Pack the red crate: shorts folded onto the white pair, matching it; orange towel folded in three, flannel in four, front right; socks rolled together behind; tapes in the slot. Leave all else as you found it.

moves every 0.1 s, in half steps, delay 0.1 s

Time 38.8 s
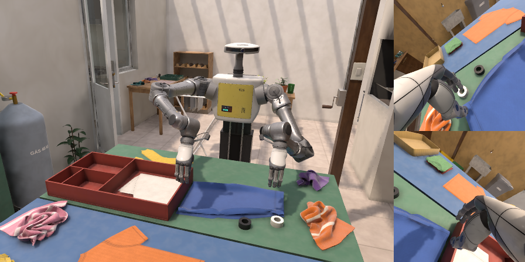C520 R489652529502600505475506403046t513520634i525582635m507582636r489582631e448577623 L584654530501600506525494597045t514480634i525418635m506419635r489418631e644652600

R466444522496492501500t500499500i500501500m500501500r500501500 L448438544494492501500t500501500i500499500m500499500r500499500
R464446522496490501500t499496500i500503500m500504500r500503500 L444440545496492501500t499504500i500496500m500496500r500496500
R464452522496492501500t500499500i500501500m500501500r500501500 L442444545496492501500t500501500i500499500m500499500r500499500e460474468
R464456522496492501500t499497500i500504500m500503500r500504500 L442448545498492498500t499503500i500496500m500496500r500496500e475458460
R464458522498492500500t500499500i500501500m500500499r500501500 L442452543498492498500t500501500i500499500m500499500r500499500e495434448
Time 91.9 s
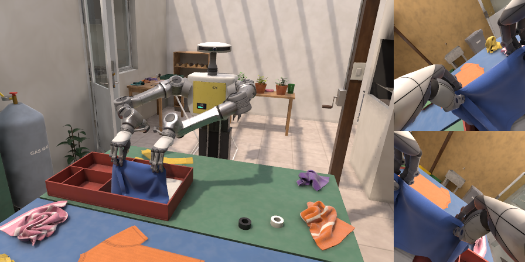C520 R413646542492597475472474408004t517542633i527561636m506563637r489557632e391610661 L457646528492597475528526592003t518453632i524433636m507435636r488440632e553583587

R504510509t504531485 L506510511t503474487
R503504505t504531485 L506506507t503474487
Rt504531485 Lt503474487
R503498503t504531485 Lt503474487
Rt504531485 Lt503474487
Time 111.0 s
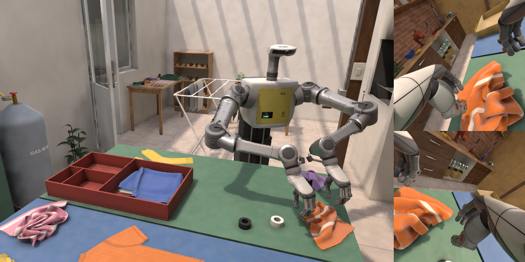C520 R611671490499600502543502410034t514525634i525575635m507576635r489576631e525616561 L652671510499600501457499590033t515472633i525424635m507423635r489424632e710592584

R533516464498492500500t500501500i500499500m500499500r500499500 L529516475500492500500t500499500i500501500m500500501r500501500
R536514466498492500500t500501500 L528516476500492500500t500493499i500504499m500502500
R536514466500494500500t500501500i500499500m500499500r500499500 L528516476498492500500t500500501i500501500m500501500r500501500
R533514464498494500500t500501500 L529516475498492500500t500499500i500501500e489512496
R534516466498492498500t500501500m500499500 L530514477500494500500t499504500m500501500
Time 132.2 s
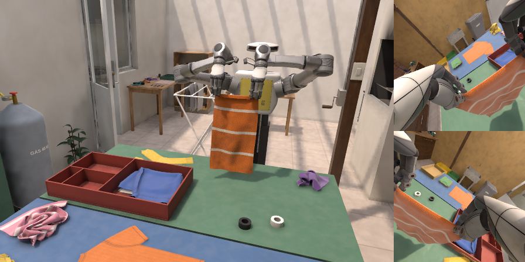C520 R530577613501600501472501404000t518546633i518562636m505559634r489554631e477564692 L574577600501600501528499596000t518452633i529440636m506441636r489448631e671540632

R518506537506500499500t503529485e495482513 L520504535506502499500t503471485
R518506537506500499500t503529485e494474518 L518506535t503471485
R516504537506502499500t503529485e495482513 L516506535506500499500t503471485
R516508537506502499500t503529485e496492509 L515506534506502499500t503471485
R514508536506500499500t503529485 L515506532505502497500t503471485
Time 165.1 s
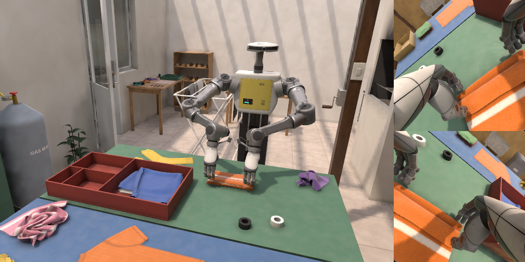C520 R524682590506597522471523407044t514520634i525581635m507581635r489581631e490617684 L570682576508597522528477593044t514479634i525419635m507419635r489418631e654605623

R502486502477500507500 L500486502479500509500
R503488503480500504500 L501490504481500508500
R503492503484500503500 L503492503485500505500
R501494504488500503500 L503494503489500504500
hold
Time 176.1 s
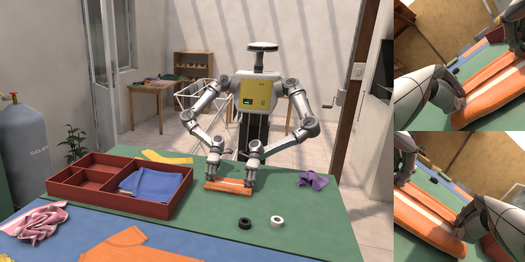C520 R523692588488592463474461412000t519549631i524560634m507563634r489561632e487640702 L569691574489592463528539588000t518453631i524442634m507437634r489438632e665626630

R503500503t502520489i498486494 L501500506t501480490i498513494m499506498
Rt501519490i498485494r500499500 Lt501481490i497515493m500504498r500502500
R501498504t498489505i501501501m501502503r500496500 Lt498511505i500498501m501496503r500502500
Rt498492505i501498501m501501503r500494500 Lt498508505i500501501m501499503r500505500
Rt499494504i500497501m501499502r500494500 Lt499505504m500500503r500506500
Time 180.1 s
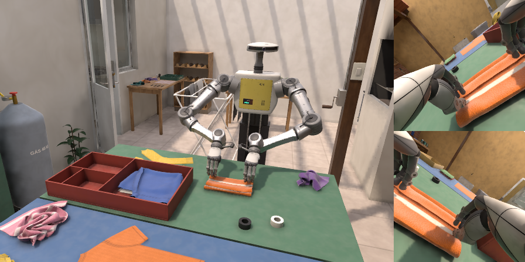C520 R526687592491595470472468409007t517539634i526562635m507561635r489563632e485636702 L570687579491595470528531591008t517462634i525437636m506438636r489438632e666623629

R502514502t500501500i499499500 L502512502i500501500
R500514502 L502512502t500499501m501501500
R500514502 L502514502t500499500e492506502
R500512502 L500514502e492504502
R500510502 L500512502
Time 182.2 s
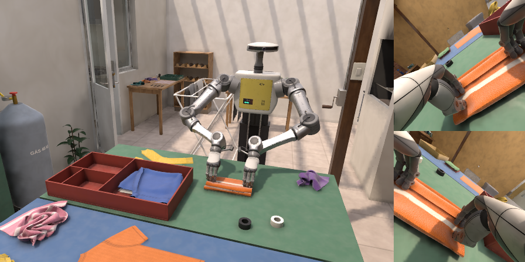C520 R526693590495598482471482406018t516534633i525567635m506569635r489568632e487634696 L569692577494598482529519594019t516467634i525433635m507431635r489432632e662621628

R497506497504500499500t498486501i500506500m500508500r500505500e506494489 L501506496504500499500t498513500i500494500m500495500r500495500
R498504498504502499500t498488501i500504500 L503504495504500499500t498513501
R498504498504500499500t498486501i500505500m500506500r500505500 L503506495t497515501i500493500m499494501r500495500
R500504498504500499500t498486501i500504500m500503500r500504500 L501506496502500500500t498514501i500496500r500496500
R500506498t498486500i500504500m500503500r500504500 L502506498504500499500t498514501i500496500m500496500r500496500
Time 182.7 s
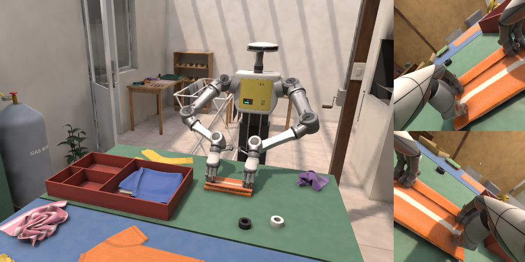C520 R525692588496599486471485405035t514525633i524574635m506579635r489575632e488632694 L568692575495599485529515594034t515474633i525425635m506423635r488425632e661620627

R500506498502500500500t498486500i500504500m500501500r500504500 L502506498t498514501i500497500m501497500r500496500
R500506498502500500500 L502506498502500498500t498514501i500497500m501497500
R498506498502500500500t498488501i500504501m500502501r500504500 L502506498t498514500i500496500m500495500r500496500
R498506498502500500500 L502506498502500500500t498513500m500498500
R498506498502500502500t498489500i500504500m500504500r500504500 L502506498502500500500t498512500i500496500m500498500r500496500
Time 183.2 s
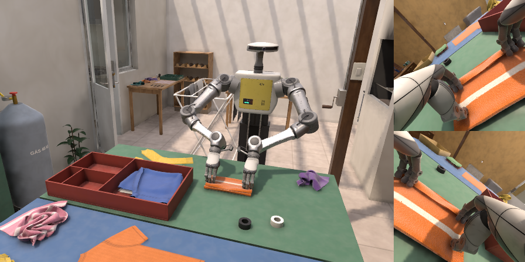C520 R525692587497599488471488405048t513516634i525580636m506581635r489581632e488631693 L568692574496599488529512595048t513483633i525420635m507418635r488419632e660619627

R498506498502500502500 L502506498m500498500
R498506498502500500500i500503500m500504500r500503500 L502506498500500500500t498510500i500496500m500496500r500496500
R498506498i500503500m500505500r500503500 L502506498502500500500m500495500
R498506498t499491500i500504500m500507500r500504500 L502506498t498509500i500497500m500495500r500497500
R498506498500500500500t499492501i500504500m500506500 L502506498i500497500m500495500r500497500
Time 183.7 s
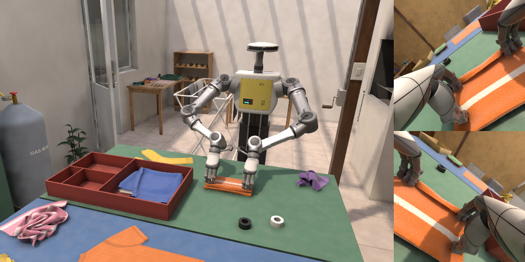C520 R525692586497600490471490405058t512512633i525584636m507586635r489586632e489630692 L568692573497600491529510595059t512489634i525415635m507413635r488414632e659618627

R496506499502500500500i500504500m500505500r500503500 L502506498500500500500t499509500i500496500m500495500r500496500
R496506499t499493500i500503500m500504500r500503500 L502506498m499495500e492498500
R498506498t499494500 L502506498t499507500m499496501
Rt500501500i500498500m500500501r500498500 Lt499503500i500501500m500498500r500501500
Rt500509500i500494500m500497500r500494500 Lt500494500i500503500m500501500r500504500
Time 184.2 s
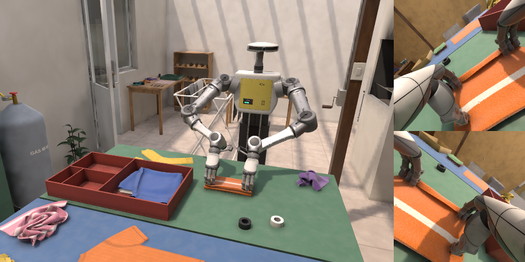C520 R524692585498600492470491405065t512508634i524588635m507591635r489590632e490629691 L567692572497600491529509595066t512492634i525411635m506409635r488410632e658617626

Rt501516499i500491499m500495500 L504508499500500500500t501487500i500506500m500503500r500506500
Rt501517498i500491499m500495499r500496500 Lt501484499i500507500m500504500
Rt501512499m500494500r500495500 Lt501487499m500504500r500504500
Rt500505500i500496500m500494500r500493500 Lt500493500i500504500m500505500r500505500
Rt499500500r500493500 Lt500498500i500503500r500506500
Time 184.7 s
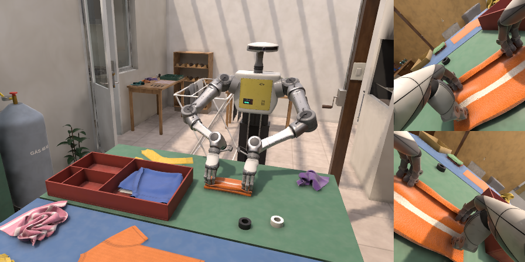C520 R524693585498600492471491405041t514524633i525578635m507584635r489582632e490630691 L567693572497600492529509595047t514479633i525419635m506413635r488417632e658617626

Rt499499500i500498500m500496500r500494500 L502504502m500504500r500505500
Ri500498500r500495500 Li500502500r500504500
Ri500499500 Lt499500500m500502500
Rt499498500
Rm500499500 Lr500501500
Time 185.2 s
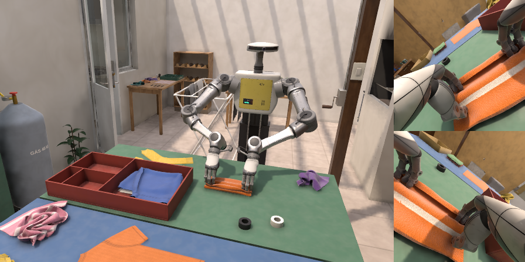C520 R524693585498600491471491405038t514523633i525576635m507580635r489573632e490630691 L567693572497600492529509595043t514479633i525421635m506418635r488424632e658617626

Rt499498501 Lt500501500m500501500r500501500
R498504500t499497501i500501500 L504504499i500499500
R498502498t499494501i500506501m500504501r500506500 L503504495t499504501i500495501m500497501r500495500
R497502497t499497501i500505501m500502501r500508500 L503502493500500498500t499503501i500496500m500498500r500493500
R497502495t499494500i500509500m500506500r500511500 L503502493t499506501i500492500m500494500r500488500
R497502495t500498501i500503500m500501500r500505499 L503504495t500502500i500497499m500499500r500495500
Rt499495500i500506500m500504500r500506499 L501504496t499505500i500494500m500496500r500495500
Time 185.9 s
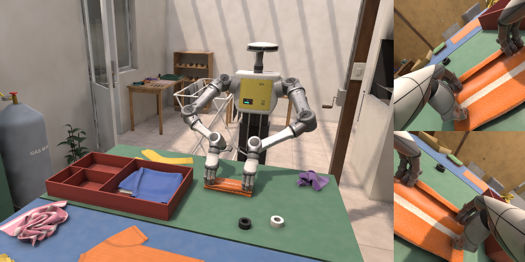C520 R524692583498600491471491405050t513518634i525584635m507584635r489584632e490629690 L567692570498600492529508595053t513483634i525414635m506414635r488414632e657617626

R498502498t500497500i500501500m500501500r500502500 L501504496498500500500t499503500i500498500m500499500r500499500
R497504497t499494500i500504500m499505500r500505500 L503502495t499506500i500496500m500495500r500495500
R497502497t499496500i500501500m499502500r500501500 L503504495t499504500i500499500m500497500r500498500
R495502497t499493500i500504500m500506500r500504500 L503504495t499508500i500496500m500494500r500495499
Rt499495500i500502500m500503500r500502500 L501502496t499505500i500498500m500498500r500498499
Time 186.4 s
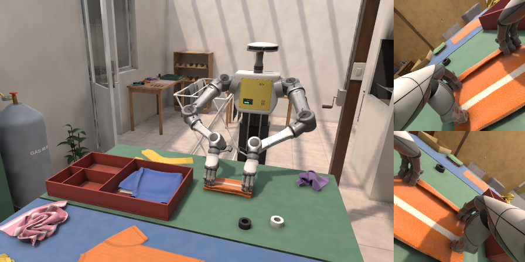C520 R523692582498600492471491405058t513514634i525587635m506589635r489588631e491629689 L567692569498600492529509595062t512488634i525411635m506409635r488410632e656617626

R498502498t499492500i500505500m500507499r500505500 L501502496t499508500i500495500m500495500r500495500
R497502497t499494500i500502500m500503500r500502500 L503504495t499506500i500497500m500497500r500498500
R495502497t499491500i500505500m500506500r500504500 L503504495t499509499i500494500m500493500r500496500
R496502499i500503500m500504500r500502500 L503504495t499507500i500496500m500495501r500498500
R496502499t498490499i500507500m500507500r500505500 L503502495t498510499i500492500m500491501r500495500
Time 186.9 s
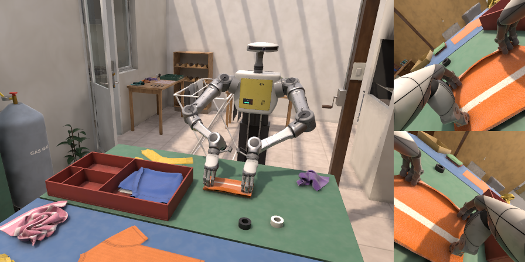C520 R523692581498600492471491405070t512508634i525593636m506595635r488594631e491629689 L566692568497600492529509595072t511493634i525405635m506405635r488404631e655617627

R496504499i500503500m500505500r500503500 L503502495i500494500m500493501r500498500
R495504497t498489499i500505500m500507500r500505500 L503504495t498511499i500492500m500490500r500495500
R498502498t499490499m500503500r500504500 L503504495i500496499r500497500
R498502498t498488499i500506500m500504500r500506500 L503502497t498512499i500497500m500494499r500494500
R496502499i500504500m500501500 L503502497t498511499i500498500m500499500
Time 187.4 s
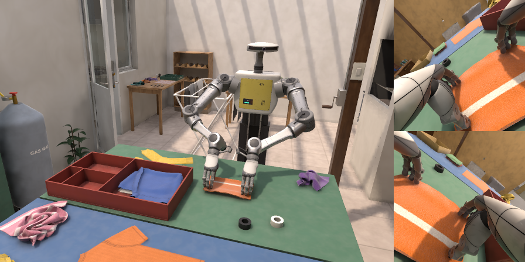C520 R523692580498600492470491405087t510498633i525600636m506603635r488601631e492629688 L566692567497600492529509595091t510503634i525397635m506394635r488398631e654617627

Rt499490498i500506500m500503500r500506500 L503502497t498512498i500495500m500497500r500493500
R498502500t498489498i500507500m500506500r500507500 L503502497t498512496i500494500m500495500r501492500
Rt498488496i500508499m500508500r500508500 Li500497501m500494500r501493500
Rm500506500r500506500 Li500497500r500496500
Rt500496498 Lt500502499
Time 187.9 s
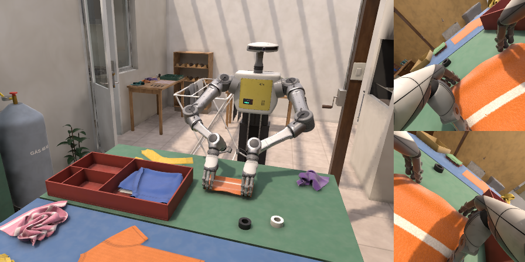C520 R522692579498600492470491405104t508483630i525611635m506611635r488611631e493629688 L566692566498600492529509595104t508517630i525390636m507388635r489388631e654617627

Rt500501500i500501500 L504500501t500499500
Rt500504501 Lt500496501
Rt501506502 Lt501494502
Rt501509503 Lt501491503
Rt501510503 L502500500498500500500t501491503
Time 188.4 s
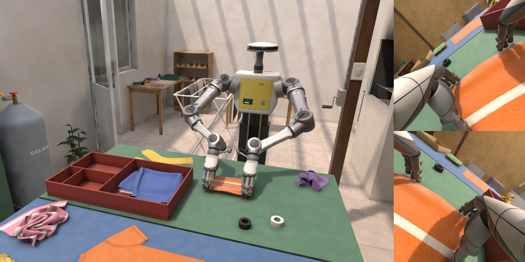C520 R522692579498600492470491405104t508487631i525612635m506612635r488613631e492629688 L566692566498600492529509595104t508513631i525388635m507388635r488387631e654617627

Rt501510503 Lt501491503
Rt501510503 Lt501491503
R500500500t501507502 Lt501492502
R498498500t501504501 L502500500t501494501
R498496498t500502500 L504496499t501496500
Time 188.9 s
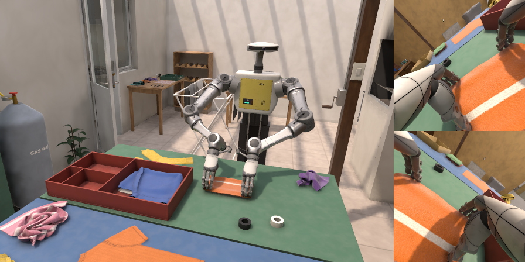C520 R522692579498600492470492405101t509495634i525612635m506612635r488613631e492628688 L566692566498600492529509595102t509506634i525388635m507388635r488387631e654617627

R498492498498498502500t500500499 L503492497t500499500
R498486498500498502500 L503488495500500500500
R498480498 L503482495
R500476498t500503502i500497501m500497500r500497500 L502478498502502500500t500499500i500501500m500501500r500501500
R502476498502500500500t500498501i500499500m500499500r500499500 L502476498t500501500
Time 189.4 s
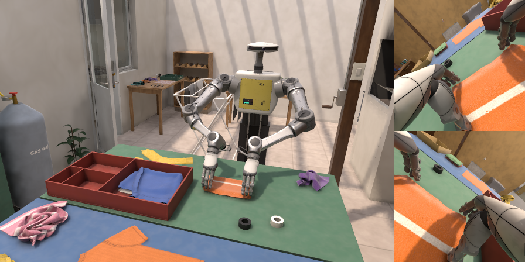C520 R521689578497600492471492405100t510495633i525611635m506611635r488612631e491626687 L566689565498600492529508595101t509505634i525389635m507388635r488387631e655614626

R499478496504500499500t500499500i500497500m500497500r500497500e503478485 L500476498502500500500t500500501
R499478496504500499500 L499478496504500499500t500499500i500502500r500503500
R499476494504500499500r500499500 L497478497504500499500m500501500r500501500e485480495
R499478496504500499500t501503500i500496500m500496500r500497500 L499478496504500499500t501497500i500505500m500505500r500504500
R501478494504500499500t500505501i500497501m500498500r500494500 L499476496504500499500t501496500i500505500m500506500r500505500
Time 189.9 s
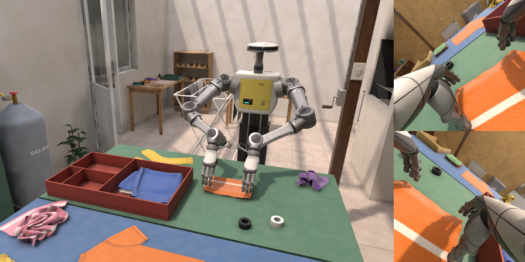C520 R521683577498600496471496404096t510495633i525607635m506607635r488609631e491621684 L566683563499600495530505595096t510504634i525393635m506390635r489390631e654609624

R501480496504500499500t500516502i500491502m500495501r500493500 L501480496504500499500t501496500i500505500m500505500
R501482496504500499500t500502500i500497500m500497500r500499500 L499482494504500499500t501496500i500505500m500505500r500505500
R497486497504500499500t500501499m500495500r500498500 L499486496503500497500t501496500i500505500m500505500r500505500
R500488498t500498499i500500499m500495500r500496500 L500490498m500505500r500505500
Rt499500500i500501500m500499500 Lt500498500m500501500
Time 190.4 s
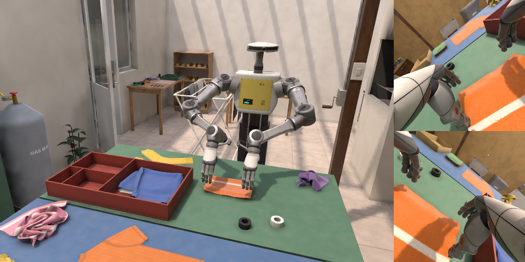C520 R520679575499600499471499404083t511502634i525601636m506601635r488602631e492618682 L565680562500600499530501596081t511497634i525401635m506399635r489399631e652606624

Rt500509501i500494501m500497500 Lt500492500i500504500m500502500
Rt500500499i500500499m500499500 Lt500499500i500501500m500501500
Rt500498500i500502500m500499500 Lt500501500i500499500m500502500
Rt500504500i500498500m500497500
Rt500499500i500498500m501500500 Lt500502500
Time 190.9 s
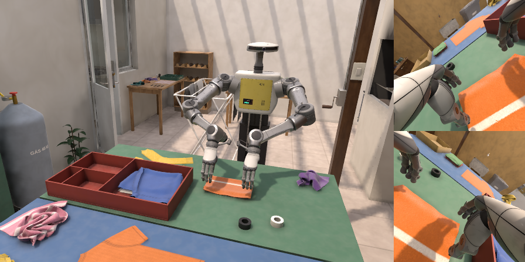C520 R520679575499600499471499404079t511504634i525601636m506598635r488599631e492618682 L565680562500600499530501596078t511496634i525402635m506401635r489400631e652606624

Rm500501500 L501496504
hold
L503498503
hold
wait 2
R500500500502500500500t500502500i500498500m500498500r500498500 L500500498502500500500t500498500i500502500m500502500r500503500
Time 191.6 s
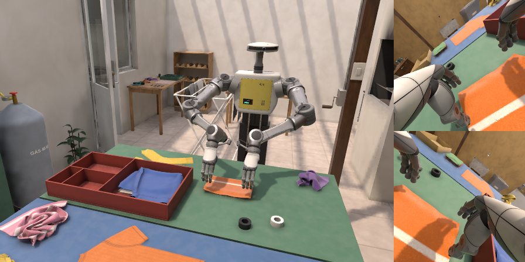C520 R520679575499600499471499404079t511503634i525598636m506599635r488599631e492618682 L565680562500600499530501595079t511496634i525402635m506401635r489400631e653606624

R499502496t500505500i500497500r500494500 L499502496t500495500i500503500r500506500
R498506490502500500500t500501500i500499500m500499500r500499500 L498504492502500500500t500499500i500501500m500501500r500501500
R497508488504500499500t500502500i500497500m500496500r500498500 L497508488504500499500t500498500i500503500m500504500r500502500
R497510484503500497500t501504500i500494500m500493500r500496500 L497510484506500499500t501496500i500505500m500507500r500504500
R496510482503500497500t501508500i500491500m500490500r500493500 L496512480506498499500t501493500i500507500m500510500r500507500
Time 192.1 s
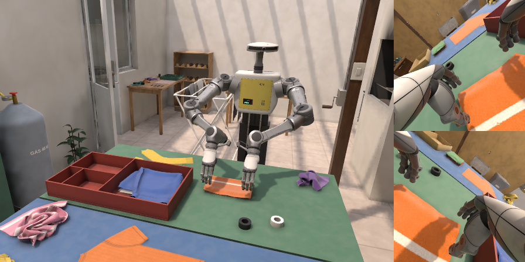C520 R520681573500600502471502404073t511506634i525595636m506595635r489596631e496618679 L565682559501600502530498595072t511493634i525405635m506405635r489404631e648607624

R494512481506500499500t502510500i500490500m500490500r500492500 L496512480504500499500t502490500i500508500m500510500r500508500
R494512483506500499500t502510500i500490500m500490500r500491500 L496512480504500499500t502490500i500509500m500511500r500509500
R494512483504502499500t502510500i500489500m500489500r500490500 L498512480504500499500t502490500i500510500m500511500r500510500
R496512482504502499500t502510500i500489500m500489500r500489500 L496510482504500499500t502490500i500510500m500510500r500511500
R497510484504500499500t502509500i500495500m500495500r500489500 L497510484504500499500t502491500i500511500m500505500r500511500
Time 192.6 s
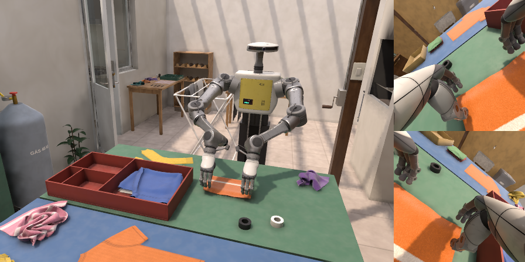C520 R518686568502600508471508405041t514521634i525578636m506578636r489581632e504618674 L563686553502600508529492595042t514479634i525419635m506422635r489419631e639609627

R497508486502500500500t502509500i500495500m500495500r500495500 L497508488504500499500t501491500i500510500m500505500r500505500
R498506492502500500500t500503500i500494500m500495500r500495500 L498504492t500497500i500505500m500505500r500505500
R499502496t500503500m500495500r500496500 L501502496t500497500i500504500m500505500r500504500
Rt500503499i500498499m500499499 Li500502500m500501500r500504500
Rt501511497i500495498m500497498 L503498503500498500500t501491498i500506499m500502499
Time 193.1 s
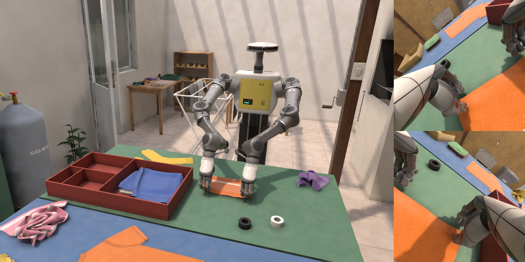C520 R517688564503599510471511405023t515530634i525569636m506570635r489570632e509617671 L562688550502599510529489595023t515470634i525431636m506430635r489429631e632611629

Rt500501500i500499500m500499500 Lt500498500i500501500m500501500
R501498504t499500500i500499500 Lt500497499i500502499m500502499
Rt500506499i499496499m500498500 Lt500503501i500498500m500500501
Rt500498501i500501500m500500501
Rt499500500i500501500m500499500 Li500498501
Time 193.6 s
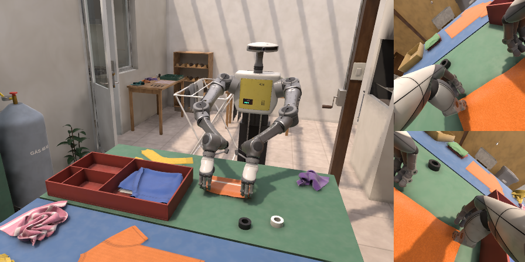C520 R517688564503599510471510405013t517538633i524565634m506568635r489570631e509618671 L562688550502599511529489595018t516466634i525433635m506431635r489431631e632611629

R503496505t499495501i501504501m500501500 L506496507
Lm500500499
hold
hold
hold
R501502504 L503502503
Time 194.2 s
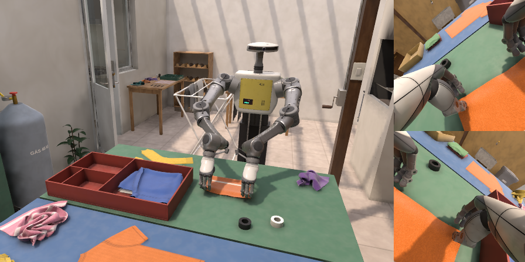C520 R517688564503599510471510405020t516533634i525569635m506569635r489570631e509618671 L563688550502599510529489595020t516468634i525432636m506431635r489431631e632611629

R501506504 L503506503500502498500
R501508504 L501508506
R501508504 L501506506
R501508504 L503508505
R503508503 L505506505
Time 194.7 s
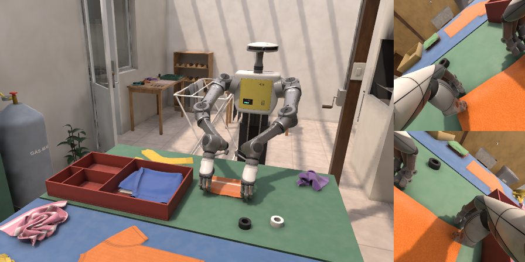C520 R517690564503599510471511405020t516533634i525569635m506569635r489570631e510619671 L562690550503599510530489595020t516468634i525432636m506431635r489431631e630613631

L503504505
hold
hold
hold
R501498506
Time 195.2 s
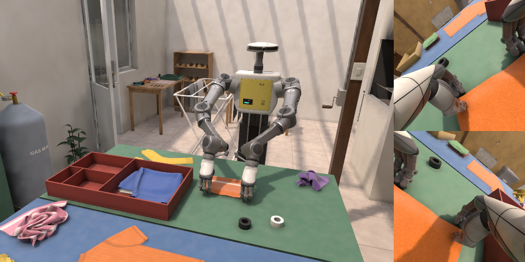C520 R517691564503599510471510405020t516533634i525569635m506569635r489570631e511619671 L562692550503599510529489595020t516468634i525432636m506431635r489431631e629613631

R501500506 L506498507
R501502504 L506500507
R501502504 L503502505
R503502503 L503502505
R501504504 L503502505
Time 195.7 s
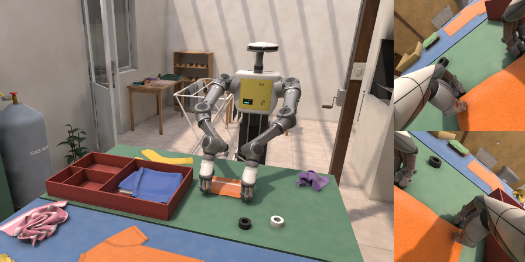C520 R517693564503599510471510405020t516533634i525569635m506569635r489570631e512620671 L562693550503599510529489595020t516468634i525432636m506431635r489431631e629614631

R503504505 L505502505
R503502505 L504502507
R501502504 L504502507498500500500
R501502504 L504502507
R503504505 L505504505
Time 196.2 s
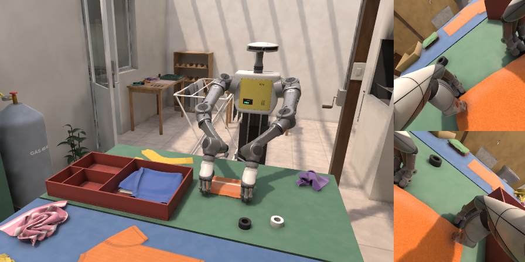C520 R517694564503599510471510405020t516533634i525569635m506569635r489570631e512620671 L563694550503599510529490595020t516468634i525432636m506431635r489431631e629615632

R503504505t500500501 L503504505
R501498504 L503496505
hold
hold
Rt500499500
